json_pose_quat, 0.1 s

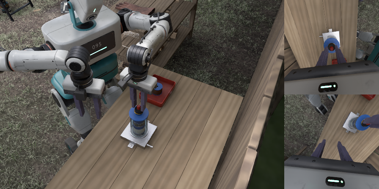R 430 -221 1048, 0 0 -100, 77 63 0, 52. L 485 -37 1000, 0 0 -100, -93 -37 0, 29. Base. Camera 1009 -464 1819, -51 43 -74, 65 76 0
{"right": {"position": [0.430, -0.221, 1.048], "rotation": [0.002, 0.428, 0.904, -0.001], "gripper": 0.052}, "left": {"position": [0.485, -0.037, 1.000], "rotation": [0.001, -0.827, 0.562, -0.001], "gripper": 0.029}, "base": [0.000, 0.000, 0.000]}

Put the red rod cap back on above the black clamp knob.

{"left": {"gripper": 0.050}}
